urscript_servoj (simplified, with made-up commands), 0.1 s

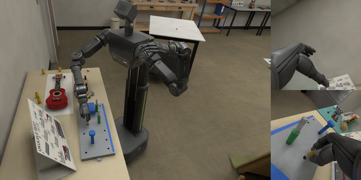R joints 69 6 -97 68 75 -37 -2, 524 126 901, 0 0 -100, 39 92 0, 12, tips 12 25 104, 20 50 105, 5 50 105, -8 36 47, -18 35 43. L joints -1 63 74 120 115 -74 19, 312 383 1432, 56 -64 -53, -66 4 -75, 81, tips 13 10 103, 18 -89 104, 3 -90 105, -11 -90 102, -24 -88 86. Torso joints 821. Base. Camera 1039 948 1844, -62 -52 -58, -69 72 9
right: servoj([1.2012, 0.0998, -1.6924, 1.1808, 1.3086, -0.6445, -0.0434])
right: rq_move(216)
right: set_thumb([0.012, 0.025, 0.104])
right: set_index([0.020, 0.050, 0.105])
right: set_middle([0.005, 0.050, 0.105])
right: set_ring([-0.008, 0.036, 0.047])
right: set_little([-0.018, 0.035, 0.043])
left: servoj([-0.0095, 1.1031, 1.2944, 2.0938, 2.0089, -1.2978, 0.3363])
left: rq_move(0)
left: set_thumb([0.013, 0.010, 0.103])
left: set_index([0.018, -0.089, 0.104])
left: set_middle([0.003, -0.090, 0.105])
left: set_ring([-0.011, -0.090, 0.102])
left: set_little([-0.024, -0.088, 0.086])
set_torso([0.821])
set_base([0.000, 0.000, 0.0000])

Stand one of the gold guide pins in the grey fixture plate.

right: servoj([1.2019, 0.1057, -1.6931, 1.1890, 1.3052, -0.6447, -0.0389])
right: rq_move(255)
right: set_thumb([0.015, 0.045, 0.097])
right: set_index([0.018, 0.039, 0.101])
right: set_middle([0.004, 0.040, 0.100])
